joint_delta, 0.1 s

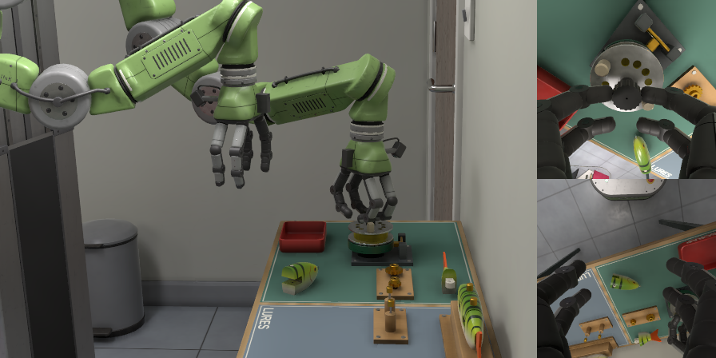R joints -30 -33 90 59 70 -160 10, 393 -17 975, 0 0 -100, 0 100 0, 85, tips 18 -51 147, 18 51 147, -18 51 147, -18 -51 147. L joints -6 14 31 60 55 -136 -155, 557 129 856, -4 -6 -100, 84 -55 0, 23, tips 18 20 131, 18 -20 131, -18 -19 130, -18 19 131. Torso joints 736. Base. Camera 1024 -1315 1359, -40 88 -27, 92 40 -4

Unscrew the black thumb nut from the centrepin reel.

R500500500500500500500501t500499500i500500500m500500500r500500500 L499504489510511477371501t500502500i500499501m500505500r500495500 B500500500
